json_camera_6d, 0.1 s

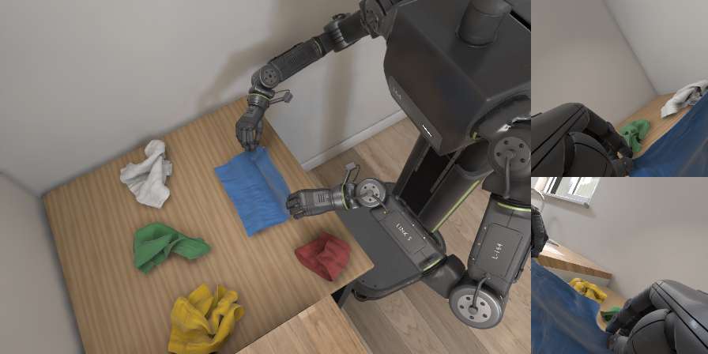R -31 -83 1037, 7 91 41, -55 38 -74, 0, tips 14 38 102, 19 49 106, 5 48 105, -11 43 103, -24 44 92. L 73 67 926, -46 28 84, 88 6 47, 0, tips 14 -38 102, 18 -49 106, 3 -45 104, -11 -42 102, -23 -44 92. Base. Camera 1802, -9 -48 -87
{"right": {"position": [-0.031, -0.083, 1.037], "rotation": [0.831, 0.178, -0.526, -0.552, 0.379, -0.743], "gripper": 0.000, "thumb": [0.014, 0.038, 0.102], "index": [0.019, 0.049, 0.106], "middle": [0.005, 0.048, 0.105], "ring": [-0.011, 0.043, 0.103], "little": [-0.024, 0.044, 0.092]}, "left": {"position": [0.073, 0.067, 0.926], "rotation": [-0.083, -0.957, 0.277, 0.882, 0.059, 0.467], "gripper": 0.000, "thumb": [0.014, -0.038, 0.102], "index": [0.018, -0.049, 0.106], "middle": [0.003, -0.045, 0.104], "ring": [-0.011, -0.042, 0.102], "little": [-0.023, -0.044, 0.092]}, "base": [0.000, 0.000, 0.000]}

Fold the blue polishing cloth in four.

{"right": {"position": [0.023, -0.073, 1.111], "rotation": [0.924, 0.139, -0.355, -0.381, 0.390, -0.838], "gripper": 0.000, "thumb": [0.018, 0.066, 0.084], "index": [0.017, 0.028, 0.096], "middle": [0.004, 0.039, 0.100], "ring": [-0.011, 0.043, 0.102], "little": [-0.023, 0.044, 0.092]}, "left": {"position": [0.138, 0.075, 1.010], "rotation": [0.008, -0.939, 0.344, 0.863, 0.180, 0.471], "gripper": 0.000, "thumb": [0.015, -0.052, 0.095], "index": [0.017, -0.036, 0.101], "middle": [0.004, -0.042, 0.103], "ring": [-0.011, -0.042, 0.102], "little": [-0.023, -0.044, 0.092]}, "base": [0.000, 0.000, 0.000]}
